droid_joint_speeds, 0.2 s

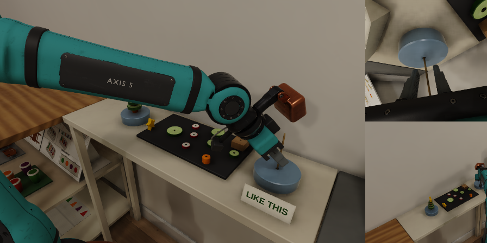R joints 50 -16 125 1 30 -1, 424 -426 73, 43 -49 -76, 76 65 0, 30. Camera -76 -454 429, 76 43 -49, 48 -87 -3

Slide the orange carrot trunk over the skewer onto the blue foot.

[-0.11, -0.34, 0.15, 0.07, 0.25, -0.11, 0.66]
